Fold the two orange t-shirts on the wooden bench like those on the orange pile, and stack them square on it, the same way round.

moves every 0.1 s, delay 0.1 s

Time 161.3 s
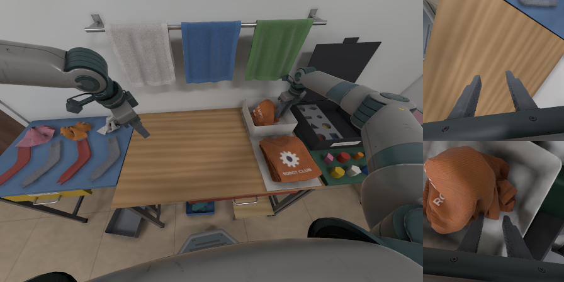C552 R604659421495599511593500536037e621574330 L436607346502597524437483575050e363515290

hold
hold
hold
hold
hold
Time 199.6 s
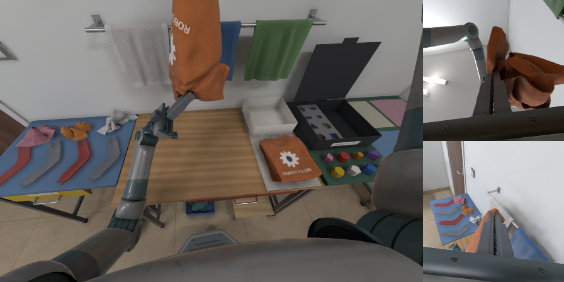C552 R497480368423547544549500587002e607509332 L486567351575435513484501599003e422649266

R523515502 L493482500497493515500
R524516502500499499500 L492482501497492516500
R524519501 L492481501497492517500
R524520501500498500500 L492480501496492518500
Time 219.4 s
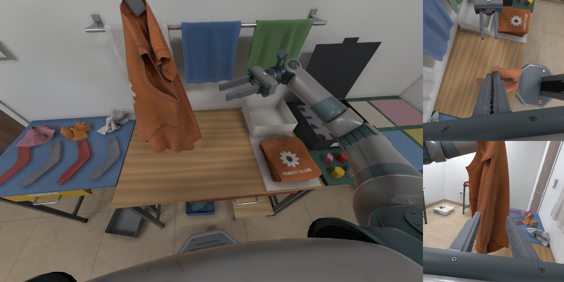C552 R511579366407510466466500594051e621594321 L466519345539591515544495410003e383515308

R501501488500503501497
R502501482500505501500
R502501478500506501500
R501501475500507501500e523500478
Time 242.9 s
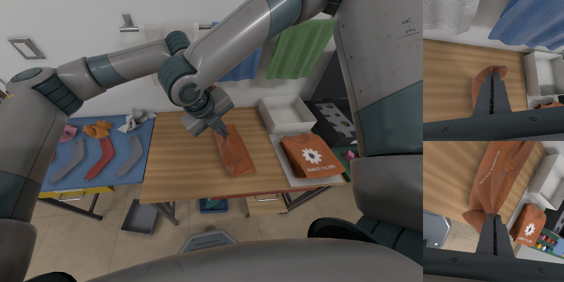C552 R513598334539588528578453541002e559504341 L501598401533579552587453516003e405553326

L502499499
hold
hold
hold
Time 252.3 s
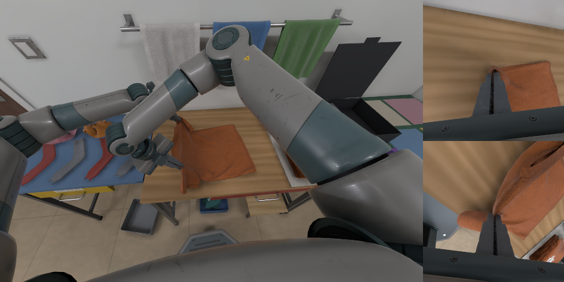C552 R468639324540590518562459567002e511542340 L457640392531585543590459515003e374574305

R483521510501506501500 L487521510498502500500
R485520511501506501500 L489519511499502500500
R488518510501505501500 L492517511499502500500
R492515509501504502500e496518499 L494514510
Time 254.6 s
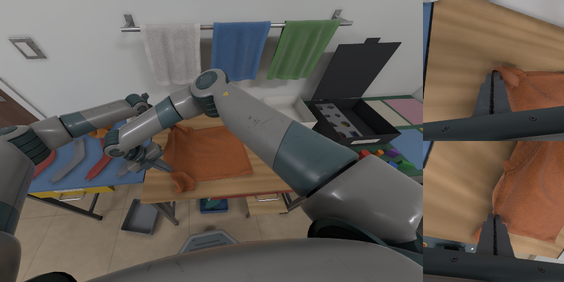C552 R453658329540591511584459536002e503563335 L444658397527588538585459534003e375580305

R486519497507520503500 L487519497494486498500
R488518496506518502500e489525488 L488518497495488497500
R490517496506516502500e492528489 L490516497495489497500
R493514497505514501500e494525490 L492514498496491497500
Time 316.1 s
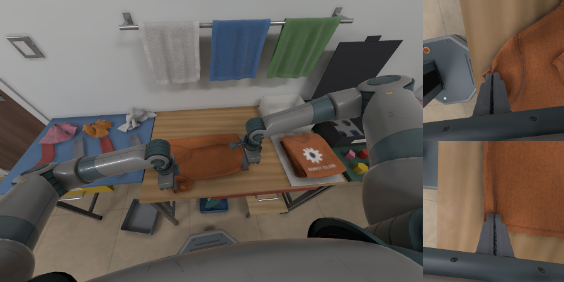C552 R542668340501600495488505599002e617562335 L460664313500600497488503599002e378606293

R500491503494500499500 L499477510497500499500
R499491504494500499500 L498477512496500500500e500477516
R499491505492501499500 L498475515495500500500e500469520
R499492505491501499500 L498474518493500499500e500468520
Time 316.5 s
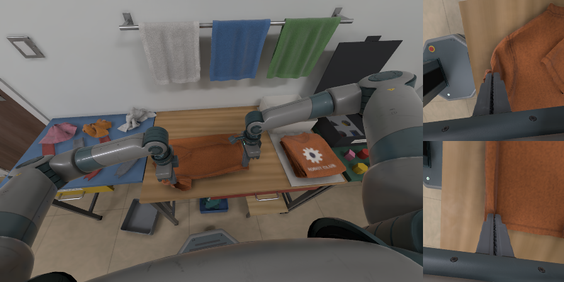C552 R542665341502599488488512598002e615560336 L459656318501600492488508599002e378599298

R499493506490500498500 L497474522492500499500
R499494507489500498500 L497475525492500499500
R498494508489500498500 L496479528493500499500
R498496508489500499500 L496485529493500499500e507480515
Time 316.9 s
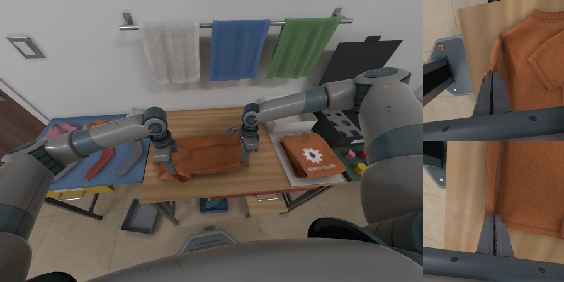C552 R542663344504596473489527596002e612559338 L458647328502598482488518598002e380590304

R498498508489500499500 L496493531493500499500e509477517
R499499508488500499500 L496498532493500499500e512481517
R499500509488500499500 L495502533493500499500
R499500509489500498500 L496505533493500499500
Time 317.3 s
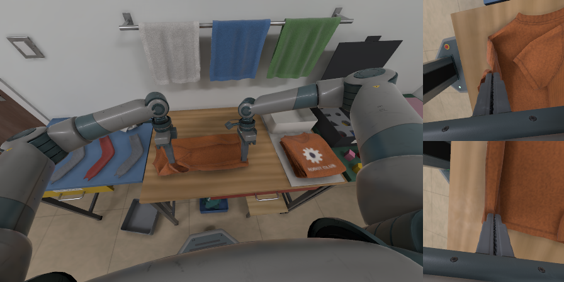C552 R541663347505592462489539592002e607561341 L457646337503596474489527596002e383584309

R499501509489500498500 L495508531493500499500
R498501508489500498500 L496511529493500499500
R499502508490500498500e477510508 L496515526494500499500
R499502508491500499500e475509509 L497518524494500500500
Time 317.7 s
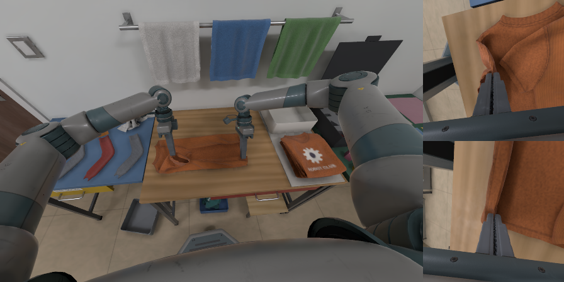C552 R541663350507586450490551586002e600565343 L455650348505593465489536593002e390585314

R499502507492500499500e478510507 L497519522495500500500
R499503507492500499500 L497518519495500500500
R498503506493500499500 L498516517496500500500
R499503506493500499500 L498515514496500500500
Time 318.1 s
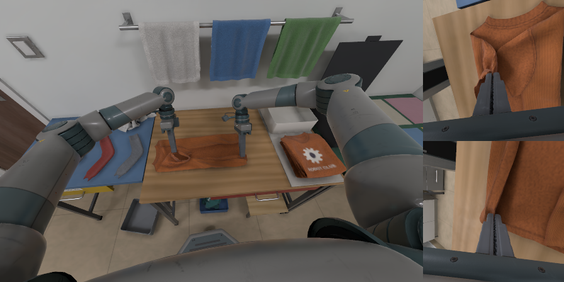C552 R541665353508581441490559580002e593568345 L455656355505591458489542590002e398586317

R499503505494500499500 L498514512497500500500
R500503504494500499500 L498513510497500499500
R499502504495500499500 L498511508498500499500
R499502503496500499500 L499509506498500500500
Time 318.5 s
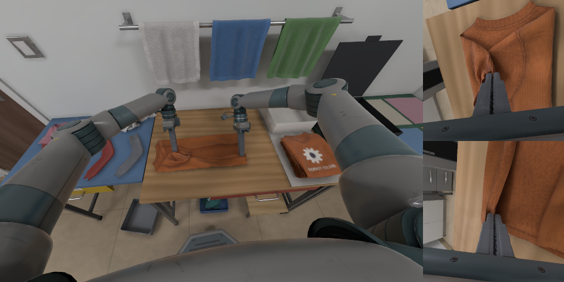C552 R540666355508575435491566575002e588572346 L454662360506589454490546588002e405588319

L499505503
hold
hold
R500498499500500500500
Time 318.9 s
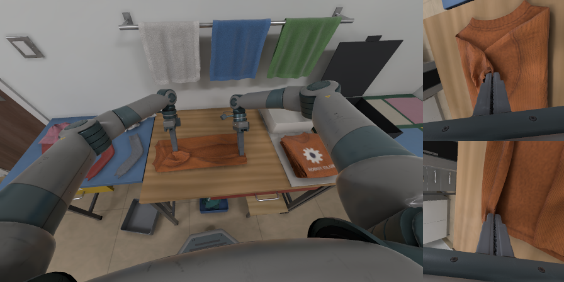C552 R540666356509575434491567574002e586573346 L454663361505588454489547588002e407588320

hold
hold
hold
L500499500
hold
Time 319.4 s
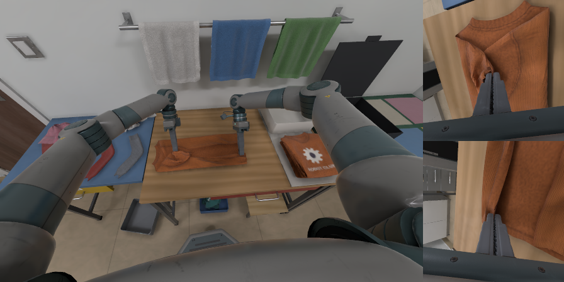C552 R540666356509575434491567574002e586573346 L454663361505588454489547588002e407588320

hold
L499499499
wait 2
R499499501499500500500 L499500501
R499500504 L499500505501500500500
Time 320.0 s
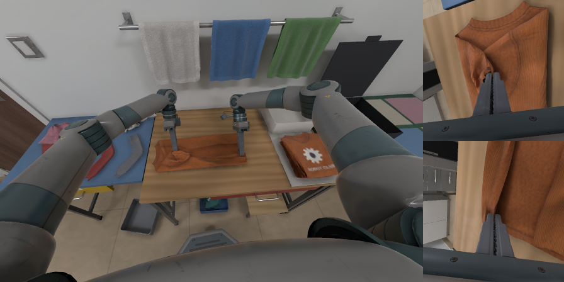C552 R540666356509575434491567574002e586573346 L454663361505588454489547588002e407588320

R498500507 L499501508
R498500508 L499501511502500500500
R498499509 L499501511503500500500
R498499509 L499501512503500500500
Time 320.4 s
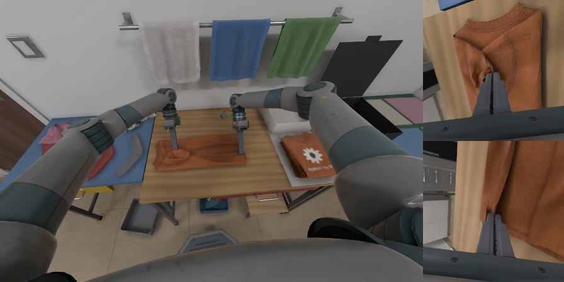C552 R540667358508574433491567573002e582575347 L453664364505589455489546588002e410588321

R498499509 L499500510503500500500
R498499507 L499500508
L499500505
L499500502501500500500
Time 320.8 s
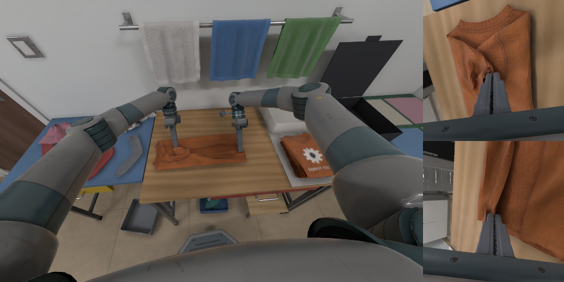C552 R539667362508574433491567573002e579575347 L453664368505590457489543590002e412587322

R500499499500500501500
hold
hold
hold
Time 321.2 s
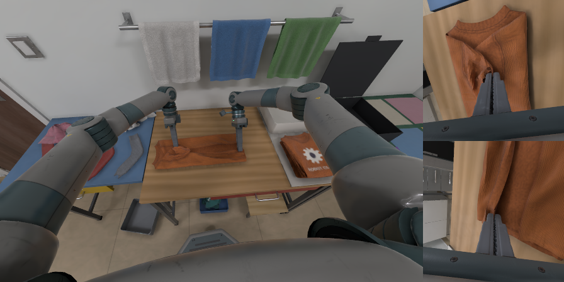C552 R539667362508574433491567573002e580576347 L453664369505591458489542590002e412587322

R500499500505500500510 L499499500502500500510
R500499501510500501516e514486500 L500498501504500500516
R501497502514500501500 L500497502505500501500
R500496502515500502520 L500496501506500501504
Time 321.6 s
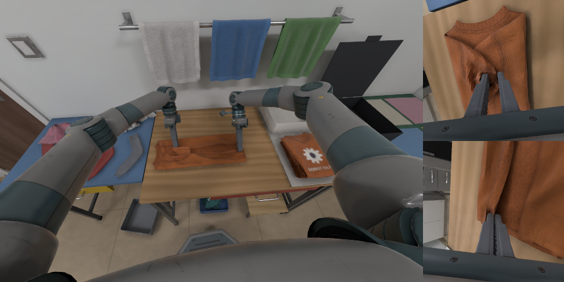C552 R539667363507580440490560579002e585571347 L453664369505592461489539591018e410587321

R499494502515500502500 L499494500507500501500
R499492502515501502500 L499491499508500501500
R498486502515501502500 L499484498508500501500
R498481502516500502500 L500477497508500500500e480488496
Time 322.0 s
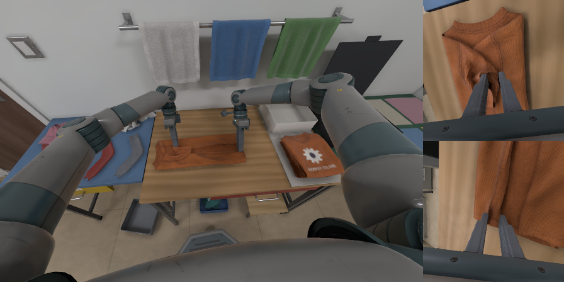C552 R539665364505589456490545589022e594564345 L453662370503595469489531594022e404586319

R498480501516500502500 L500475496509500500500
R497483499515500502497 L501479493509500501497
R497490495514500502500 L501488487509500501500
R496496490513500502500e515489494 L503494479509500501500
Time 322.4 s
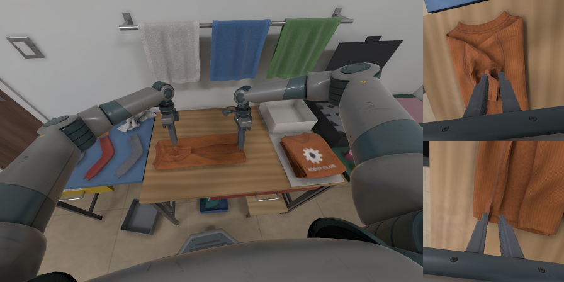C552 R538659364504596471489529595019e602557343 L453655369503598479488521597019e396582317

R496500482513500502500e514491494 L504500468509500501500
R494501476513500502495e513493494 L506502459509500501495
R495501473513500501500e513495494 L506503456509500501500
R495502475512500502500e510498495 L506504458509500500500
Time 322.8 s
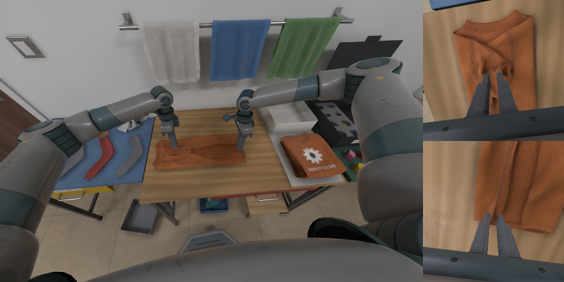C552 R537660358502599487488513598014e608554340 L455655358501600490488510599014e386584311

R496503481510500501500 L505506468507500500500
R496505488508500501500 L503508479506500500500
R497508493505500501500 L501512489
R498512496 L501517494
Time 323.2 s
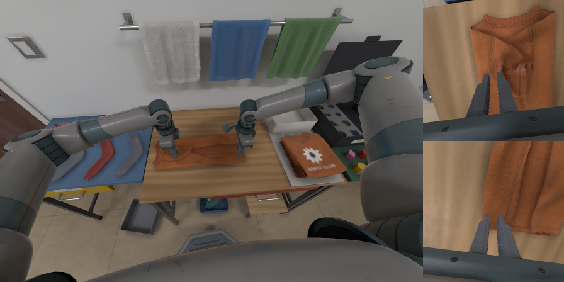C552 R535661353500600500488500599014e610554340 L456658348500600500488500599014e382587307

R499515498 L501523496
R499517498 L500525497
R499512498 L500519498
hold
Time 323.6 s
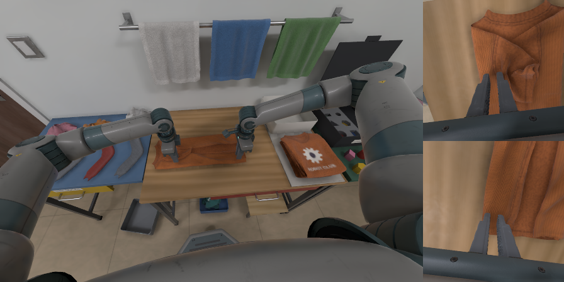C552 R535667352500600500488500599014e609558340 L456666347500600500488500599014e382592305

R500501499
hold
hold
hold
hold
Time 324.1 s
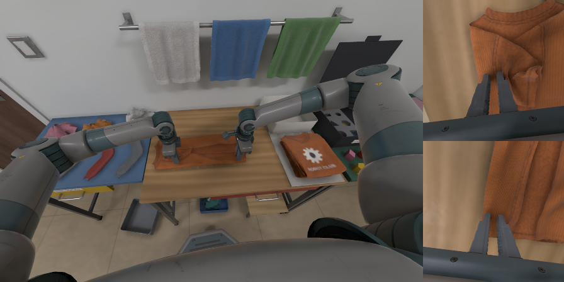C552 R535667352500600500488500599014e609558340 L457666347501600500488500599014e382592305

hold
R500500499 L499500499
hold
R500501499
L500500499
R500501499 L500500499500500500497
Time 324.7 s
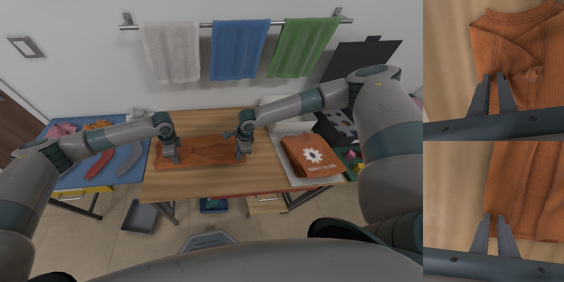C552 R535668352500600500488500599014e609558340 L456667347501600500488500599014e382592305

R499501500 L500501501
R499501501500500500503 L499501503500500500510
R499501502 L499500504
R499500503500500500505 L499500505500500500508
